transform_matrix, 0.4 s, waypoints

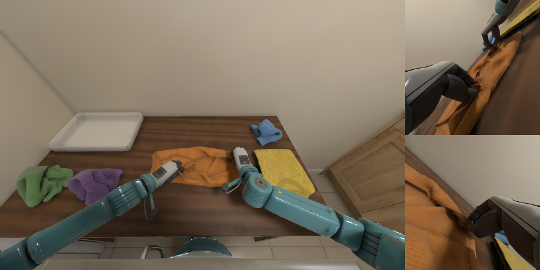R 475 -143 828, 50 1 -87, 87 0 50, 0, tips 17 44 122, 22 57 125, 4 53 124. L 404 98 822, 37 -28 -88, -69 55 -47, 0, tips 15 -47 121, 21 -57 125, 4 -54 124. Base. Head 0 49. Camera 149 0 1353, 66 0 -75, 0 -100 0
right matrix: -0.002 0.868 0.496 0.475 1.000 -0.001 0.005 -0.143 0.005 0.496 -0.868 0.828; gripper: 0.000; thumb: 0.017 0.044 0.122; index: 0.022 0.057 0.125; middle: 0.004 0.053 0.124
left matrix: -0.617 -0.695 0.370 0.404 -0.787 0.548 -0.283 0.098 -0.006 -0.466 -0.885 0.822; gripper: 0.000; thumb: 0.015 -0.047 0.121; index: 0.021 -0.057 0.125; middle: 0.004 -0.054 0.124
base: 0.000 0.000 0.000
head: -0.001 0.849

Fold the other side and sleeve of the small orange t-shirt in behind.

right matrix: 0.000 0.908 0.419 0.482 1.000 -0.002 0.005 -0.146 0.005 0.419 -0.908 0.839; thumb: 0.020 0.074 0.105; index: 0.019 0.033 0.113; middle: 0.005 0.043 0.119
left matrix: -0.609 -0.732 0.307 0.415 -0.793 0.555 -0.251 0.106 0.014 -0.396 -0.918 0.853; thumb: 0.020 -0.074 0.105; index: 0.020 -0.032 0.113; middle: 0.005 -0.043 0.119
head: 0.001 0.850
